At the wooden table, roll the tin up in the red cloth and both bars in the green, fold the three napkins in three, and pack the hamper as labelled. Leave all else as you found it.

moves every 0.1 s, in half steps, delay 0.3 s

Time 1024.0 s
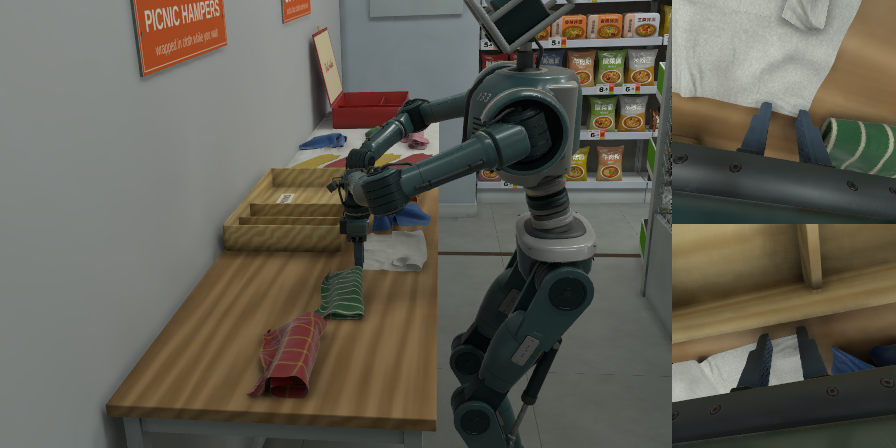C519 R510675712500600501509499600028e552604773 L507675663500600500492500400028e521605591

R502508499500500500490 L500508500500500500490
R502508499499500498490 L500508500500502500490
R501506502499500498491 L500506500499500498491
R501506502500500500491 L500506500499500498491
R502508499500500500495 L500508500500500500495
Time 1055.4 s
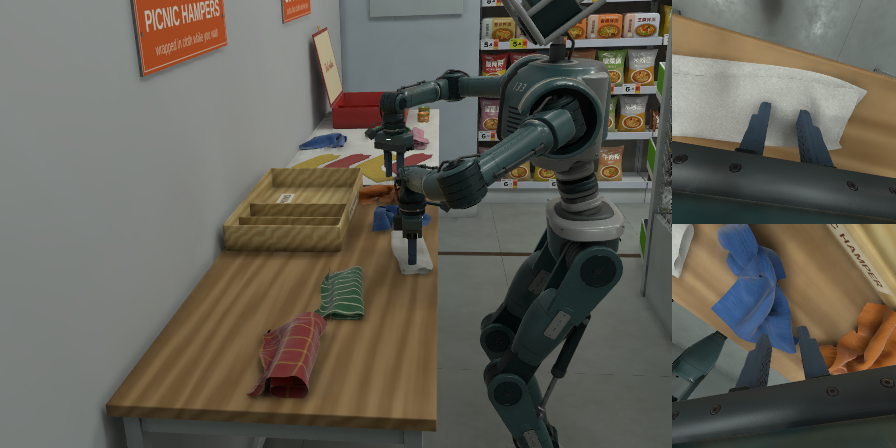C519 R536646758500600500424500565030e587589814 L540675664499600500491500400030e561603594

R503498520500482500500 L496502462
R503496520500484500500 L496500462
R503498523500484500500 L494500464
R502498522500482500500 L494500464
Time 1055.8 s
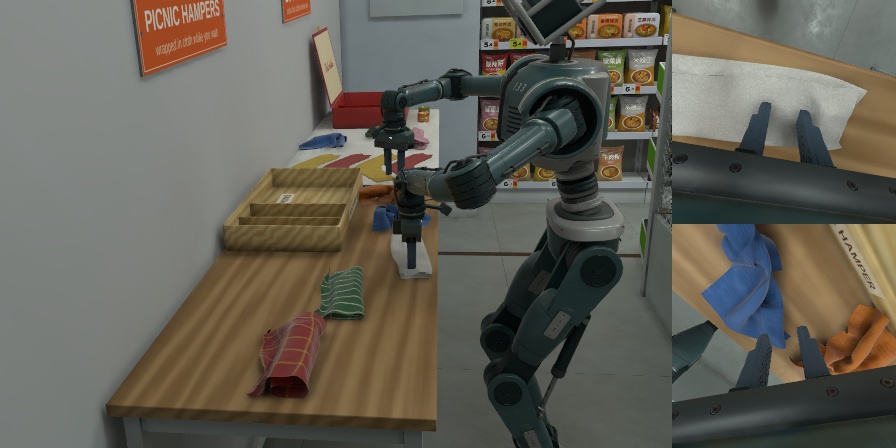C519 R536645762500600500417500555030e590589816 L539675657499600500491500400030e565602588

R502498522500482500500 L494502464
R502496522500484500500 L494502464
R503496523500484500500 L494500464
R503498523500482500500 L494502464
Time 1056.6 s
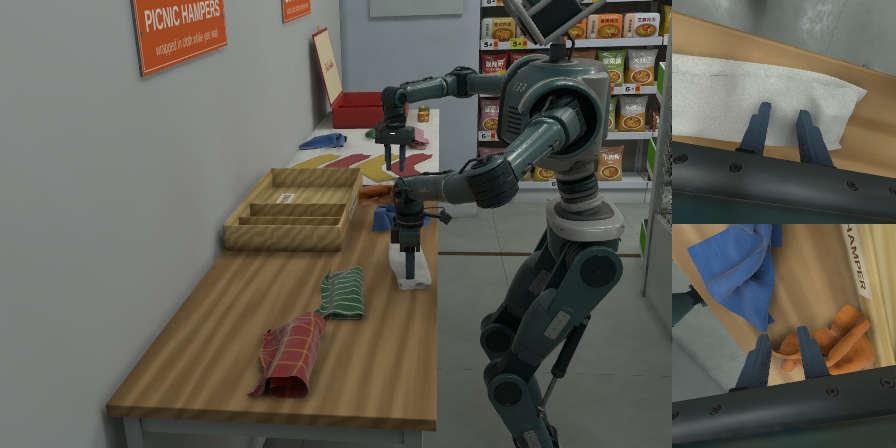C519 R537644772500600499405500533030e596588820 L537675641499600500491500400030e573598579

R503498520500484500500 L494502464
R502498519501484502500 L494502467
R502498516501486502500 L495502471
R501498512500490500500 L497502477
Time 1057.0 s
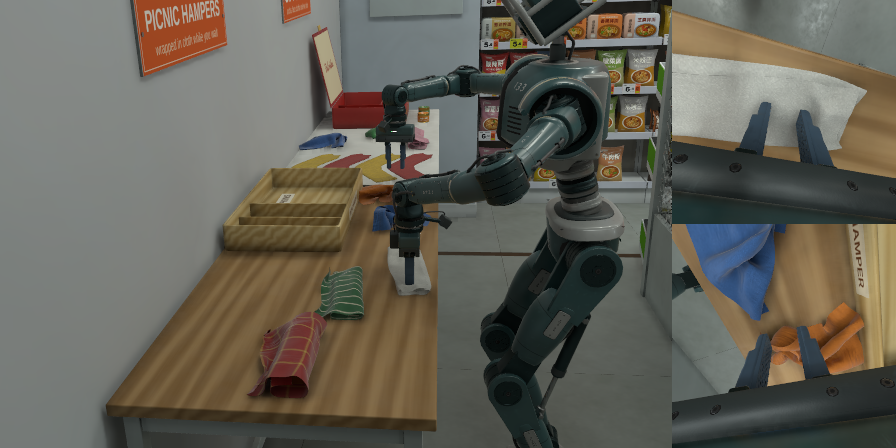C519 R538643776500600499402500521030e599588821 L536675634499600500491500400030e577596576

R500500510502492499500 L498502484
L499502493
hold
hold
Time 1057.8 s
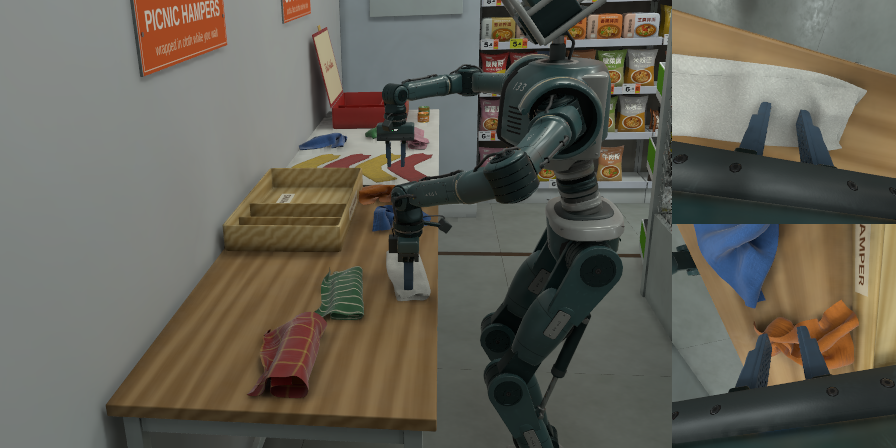C519 R538643779500600500401500513033e600587822 L535674628500600500491500400033e580594574

R505504506500518500500 L514466578500506500500
R505504506500520500500 L515484590500506500500
R504504505500518500500 L515494593500506500500
R505504506500518500500 L515496593
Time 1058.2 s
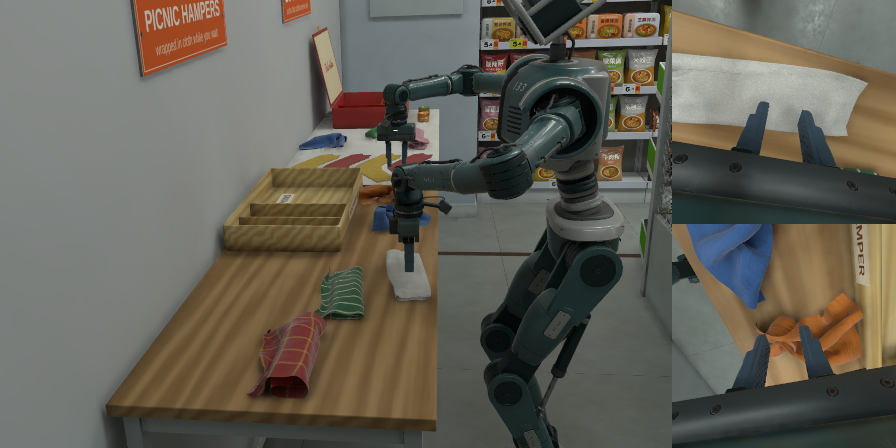C519 R539644780500600500403500524034e602588823 L537664639500600500489500401034e575593577

R505504506500518500500 L515494593500504500500e443510560
R505504506500518500500 L515494593500506500500e444506565
R504506505499518498500 L515494593500506500500
R504506505499518498500 L515496593502506499500
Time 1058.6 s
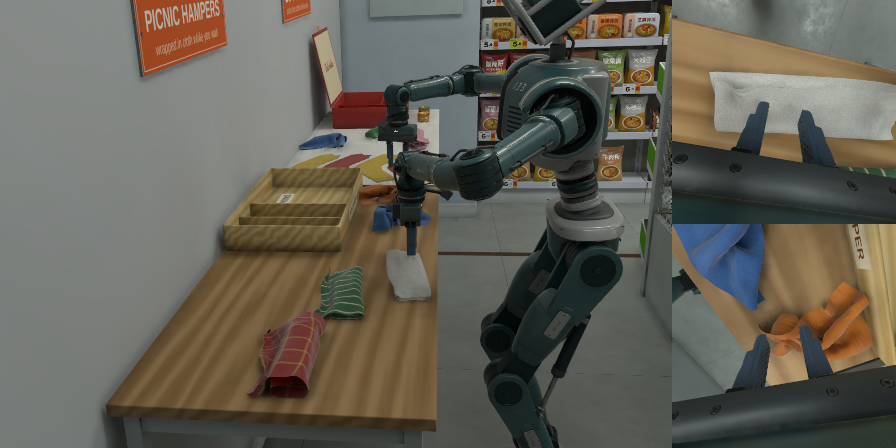C519 R540645782500600501408500539034e603588823 L540662661500600499485499401034e563597589

R504504505500520500500 L515494593502506499500
R505502506500520500500 L515494593501506502500
R505502506500518500500 L515494593501504502500
R505504506500518500500e508496504 L515496593500504500500
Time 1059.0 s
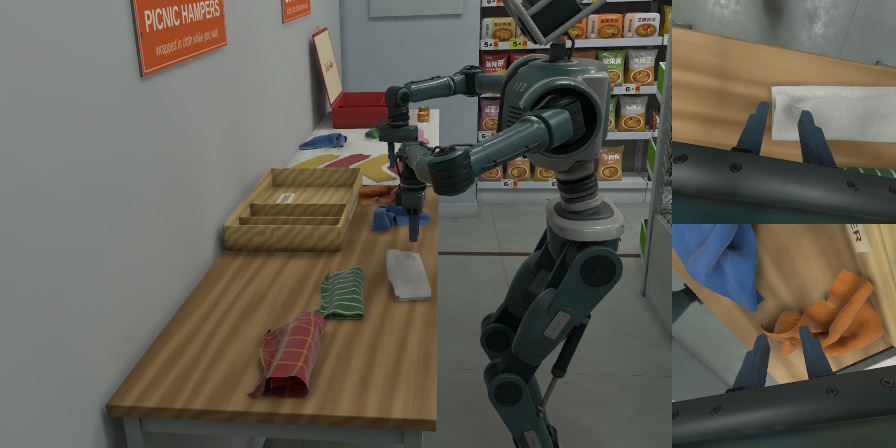C519 R541646783501600500413500549034e604588824 L543662678501600500481500402034e553599604

R507504505500518500500e508494504 L515496593500506500500
R507504505500518500500 L515496593500506500500
R504504505500518500500 L516496592501506502500
R504504505500518500500 L518498593501506502500
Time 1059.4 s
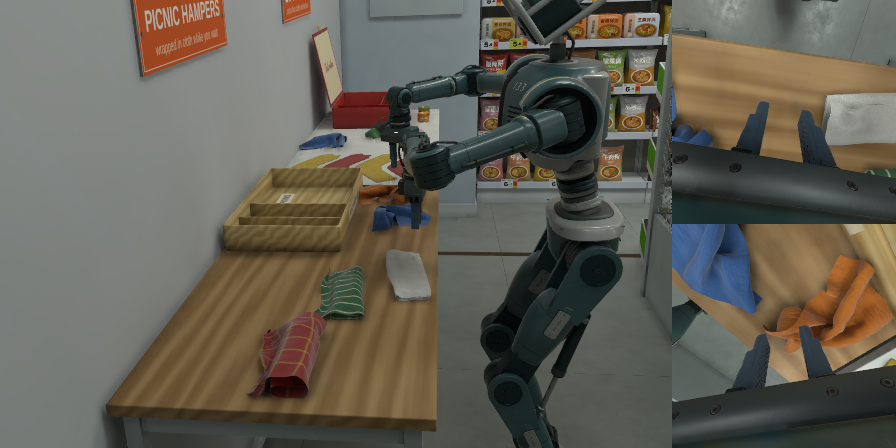C519 R542646784500600500421500561034e606588825 L546661698500600500478500402034e547601623

R505504506500518500500 L519504592500506500500
R505504506500518500500 L521512588500504500500
R504504505500516500500 L522520579501504502500
R504504505500514500500 L521522568503504500500
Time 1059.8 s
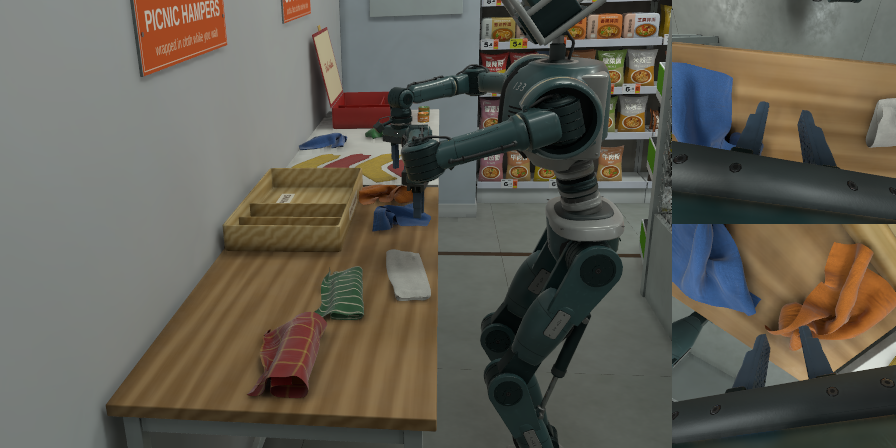C519 R543647785500600500429500571034e607588825 L550660717500600499474499403034e545602643

R502502503500512500500 L516518549
R501502502500508500500 L512512534500502500500
L506506518
hold
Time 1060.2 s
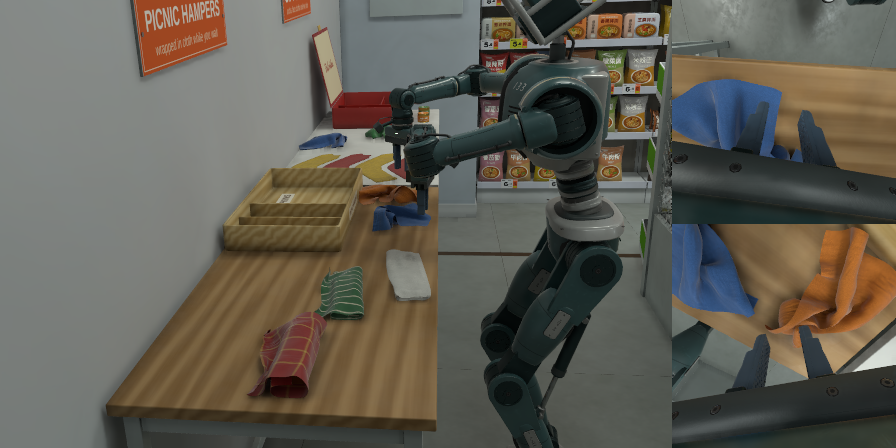C519 R544648786500600500437500578034e608588825 L554664732500600500471500404034e548605657

hold
hold
L501504502
L502510506
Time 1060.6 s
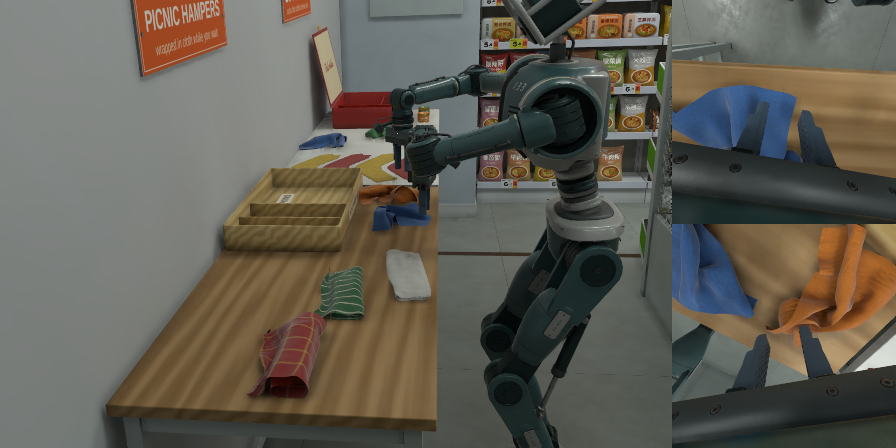C519 R544648786500600500438500579034e608588826 L555665734500600499471499404034e549605660

L505516509
L507520509e505504509
L506524508e505504509
L505524506
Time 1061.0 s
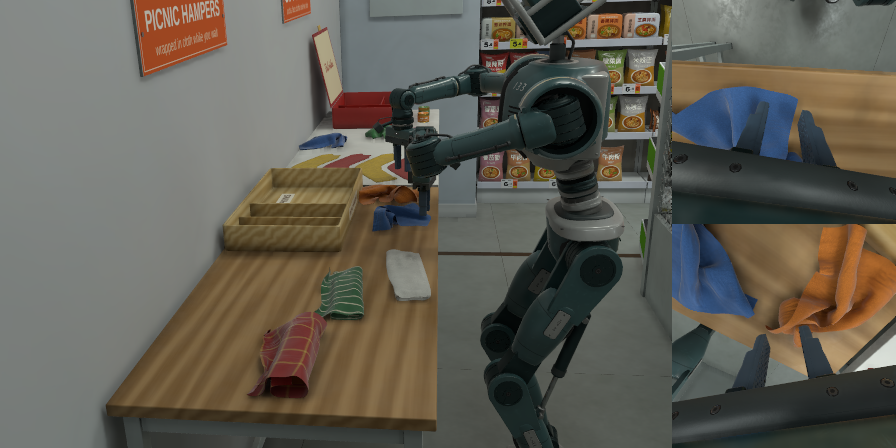C519 R544648786500600500438500579034e608588826 L555667735500600499471500404034e550606661

L504522505
L502520503
L500516500
L500510500
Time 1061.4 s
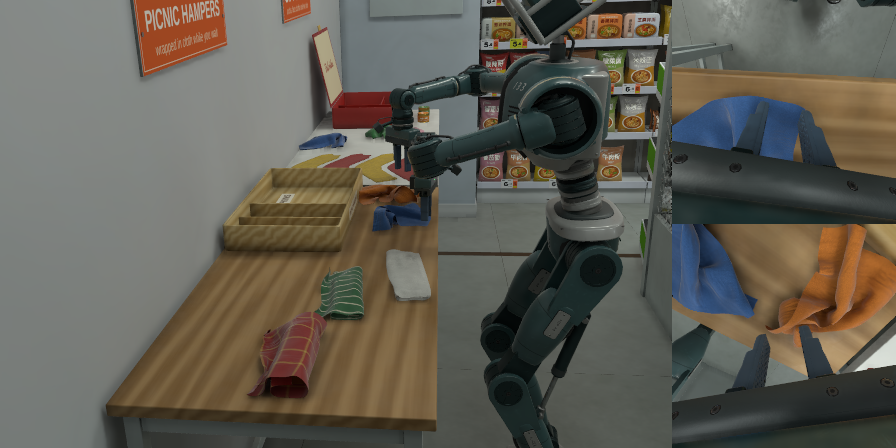C519 R544648786500600500438500579034e608588825 L556672736500600499471499404034e551608662

hold
L500502500
hold
hold
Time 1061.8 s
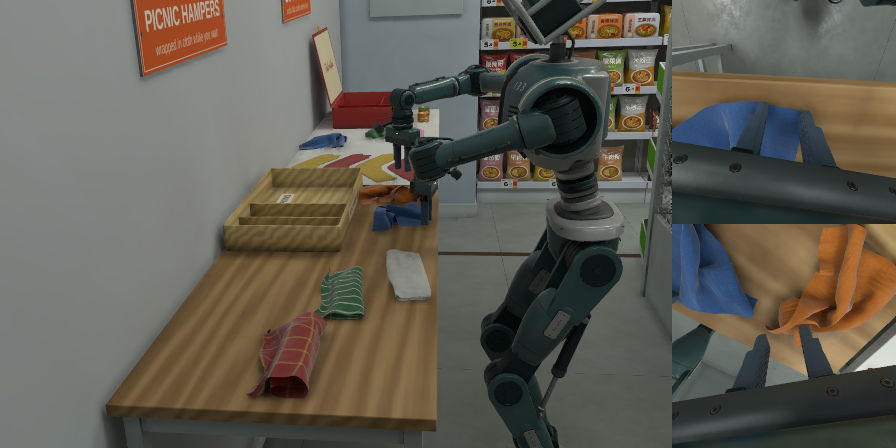C519 R544648786500600500438500579034e608588825 L556674736500600499471499404034e551609663

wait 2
L500502500
L500506500
L500508500
L500506500
L500508500
hold
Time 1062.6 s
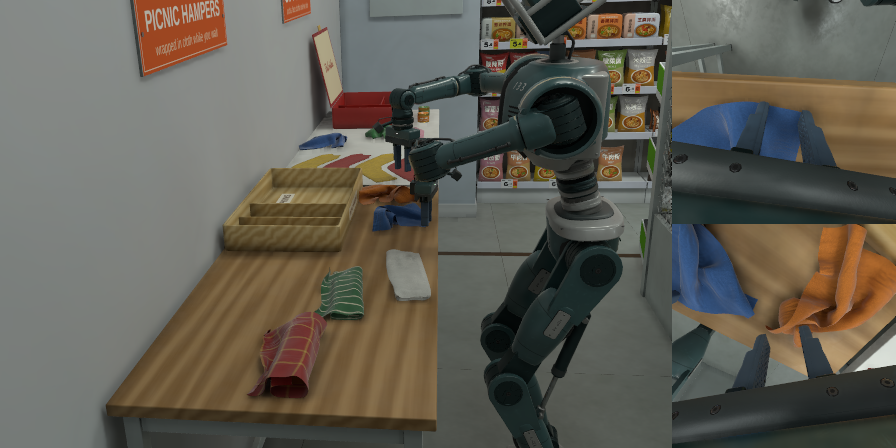C519 R544648786500600500438500579034e608588825 L556675736500600500471500404034e552609663

L500508500500500500500
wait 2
L500506500500500500490
R500500500 L500506500500500500490
L500506500500500500490
L500506500500500500490
L500506500500500500490
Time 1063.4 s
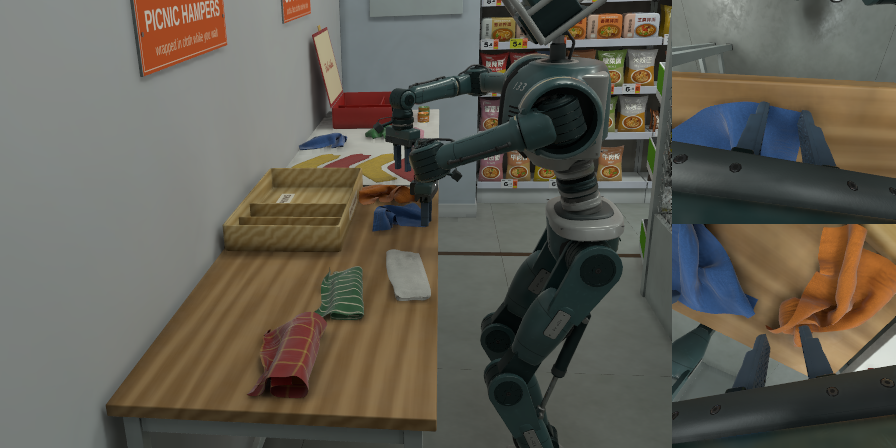C519 R544648786500600500438500579034e608588826 L556675736500600500471500404024e552609662

L500506500499500498493
L502506499499500498493
hold
L500508497500500500495
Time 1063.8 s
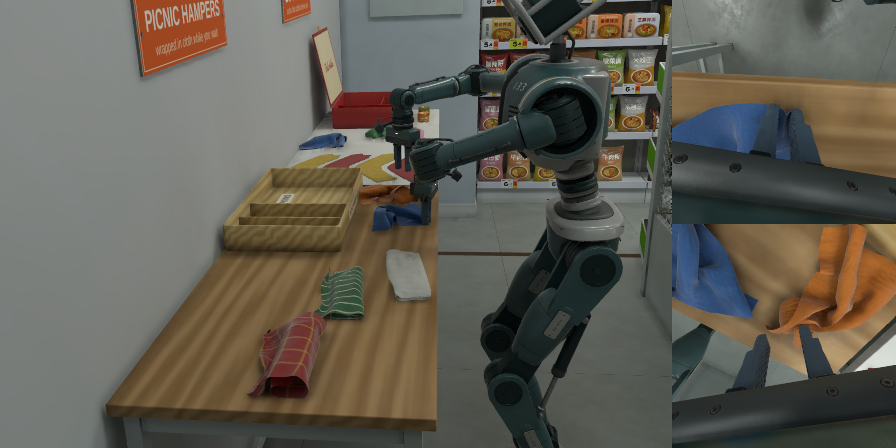C519 R544648786500600500438500579034e608588826 L556675737500600500471500404006e552609663

hold
L500506500
hold
hold
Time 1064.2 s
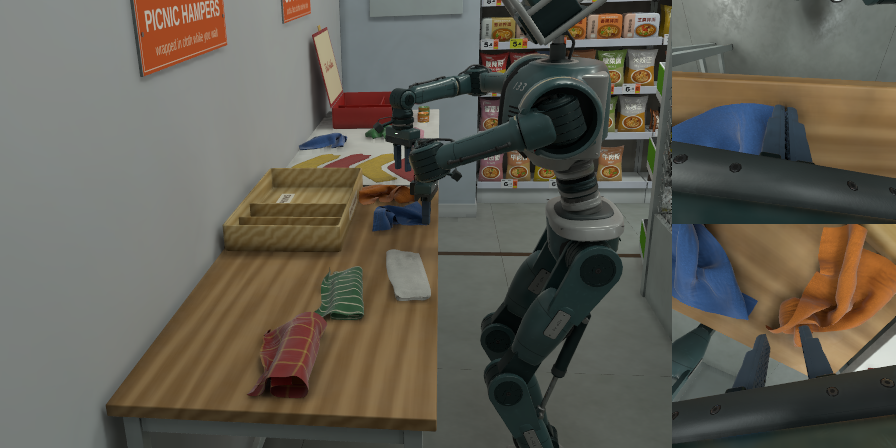C519 R544648786500600500438500579034e608588826 L556675736500600500471500404002e552609662

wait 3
L502508499
hold
hold
R502502493500506500500 L499498496
R504504482500512500500 L497490490
R505506471500518500500 L489480480500498500500
R507508464500524500500 L488476472500496500500
R509508463500526500500 L486484463500494500500
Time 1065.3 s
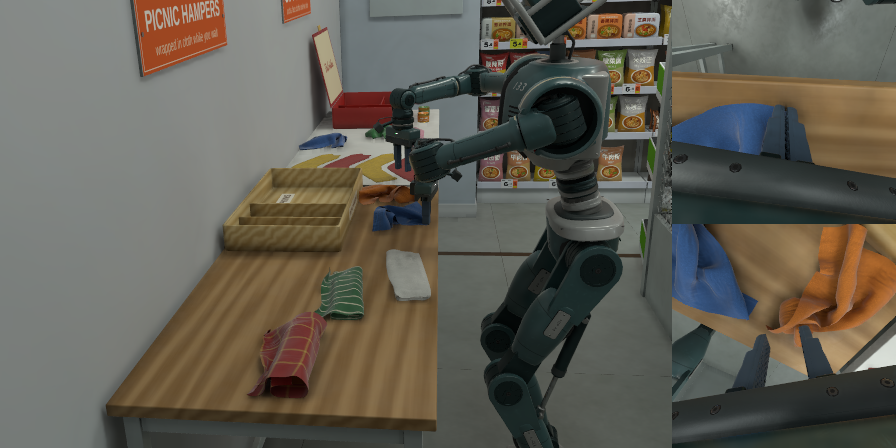C519 R544648785500600500441500580034e608588825 L556675736500600500471500404002e551609662

R507508461500526500500 L485494458499494498500
R507508461500524500500 L484500457499492498500
R509508460499524498500 L485500458500492500500
R510510461499526498500 L486500457500492500500
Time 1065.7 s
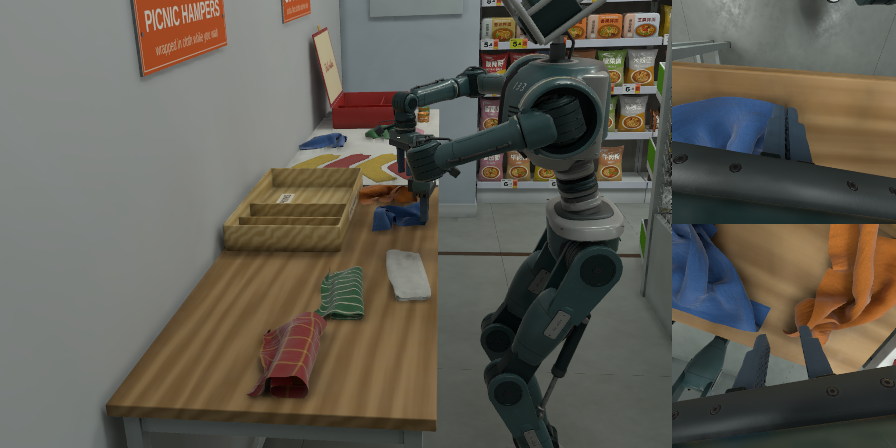C519 R546650778500600500455500589034e605590824 L554671730500600500474500404002e549608654

R507510461500526500500 L485500458500492500500
R507510461500524500500e480502491 L485500458499492498500
R507510461500524500500 L485500458498492501500
R506510462500526500500 L485500458498492501500
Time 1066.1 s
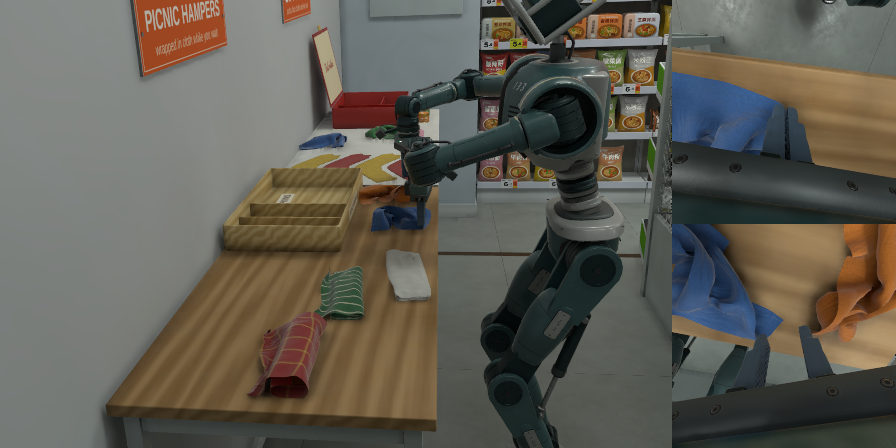C519 R547652769500600500472500596034e601592822 L550671721500600500479500402002e547608645

R504514463499524498500 L485502458500494500500
R502514468500522500500 L487502462499494498500
R500514472500520500500 L488504466499494498500
R501510479500514500500 L490506477
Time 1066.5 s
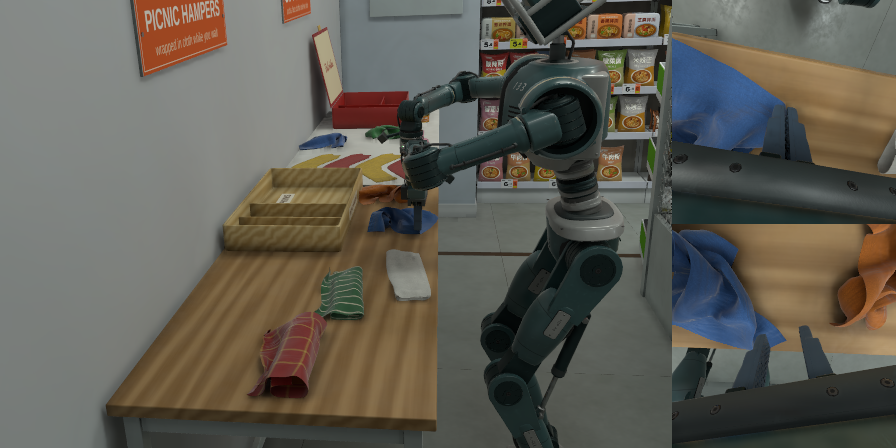C519 R549654761500600500490500599034e596593819 L547671712500600500485500401002e547607637

R500508484500510500500 L493508485
L498506494
hold
hold
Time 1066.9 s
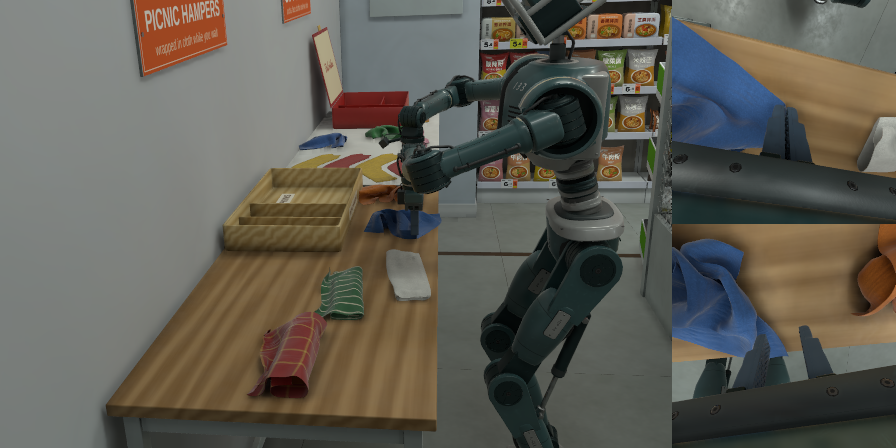C519 R549656756500600500502500600034e593595817 L545672706501600500488500401002e547607632

hold
R501502494500504500500 L492500496500504500500
R504504489500510500500 L482500494501508502500
R506504482500514500500 L473500488500512500500
R507506477500516500500 L467500488500516500500
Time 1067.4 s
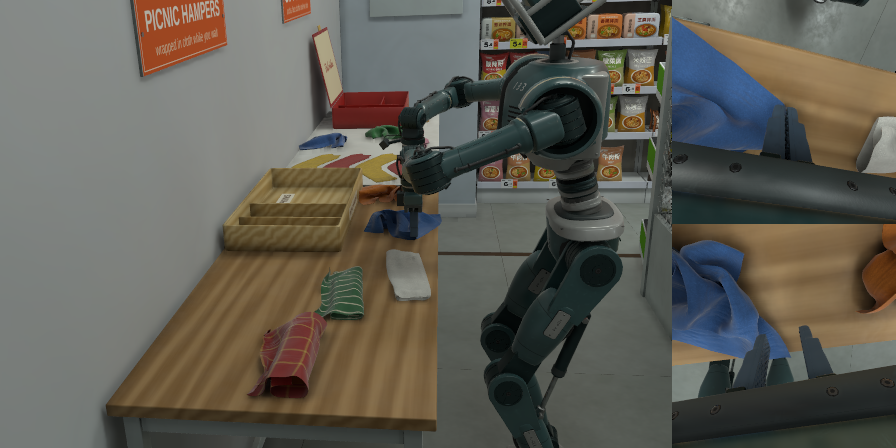C519 R549657755500600500504500600034e592595817 L545672705501600499487499401002e547607631

R509506475499518498500 L464500487500516500500
R509506475499518498500 L463502486500516500500
R509506475500518500500 L463500486500518500500
R509506475500518500500 L463500486500518500500
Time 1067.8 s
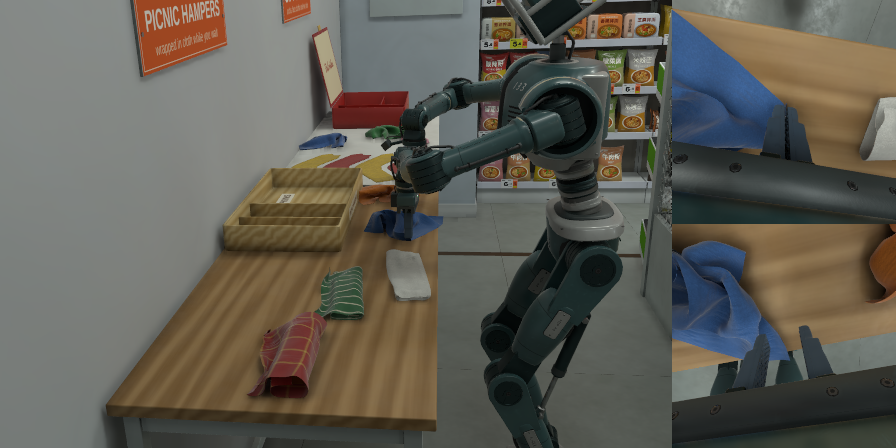C519 R550658751500600500514500599034e590597815 L539672703500600500477500403002e547606629

R509506475500520500500 L463500486500518500500
R507506477500520500500 L465500484500518500500
R507506477500518500500 L465500484501518502500
R509506475500518500500e484502487 L464500487501516502500
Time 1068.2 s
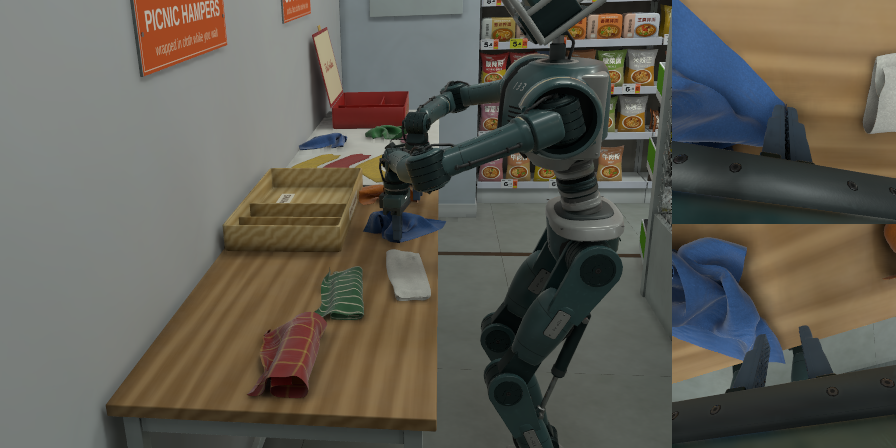C519 R552659746500600500528500596034e587599812 L531672700501600499466500406002e547604628

R509506475500518500500 L463500486500516500500
R509506475500518500500 L463500486500518500500
R508506478500516500500 L469502486500516500500
R505506481500514500500 L474502490500514500500
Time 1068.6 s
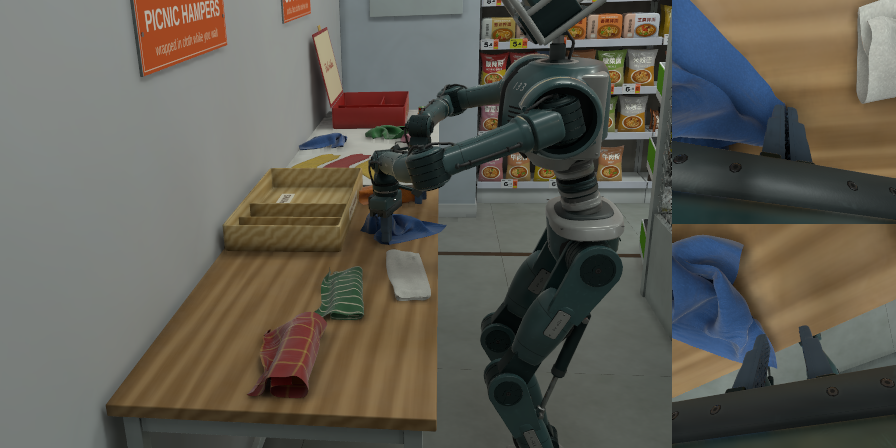C519 R554660741500600500541500591034e584600809 L524672697500600500454500411002e547603627

R503504485500512500500 L478500492500510500500
R503502490500508500500 L485500494500508500500
L493500498
R502500499
